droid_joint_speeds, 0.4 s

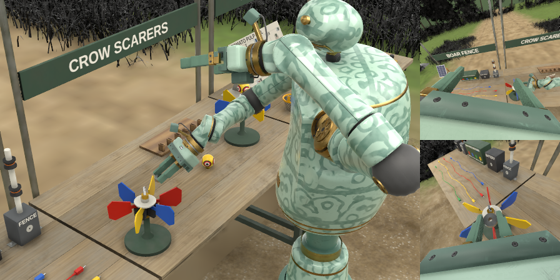R joints 38 33 -62 114 29 -71 -112, 497 -66 238, 73 33 -60, 41 -91 0, 29. L joints 35 110 20 130 -81 55 -14, 348 257 736, 84 -45 -32, -55 -73 -42, 110. Torso joints 470. Base. Camera 299 1385 1221, 3 -86 -51, -100 -3 0

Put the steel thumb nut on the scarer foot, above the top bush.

[0.01, -0.01, -0.01, -0.02, 0.00, 0.00, -0.02, 1.00, 0.00, 0.00, 0.00, 0.00, 0.00, 0.00, 0.00, 0.00, 0.000, 0.000, 0.000, 0.000]
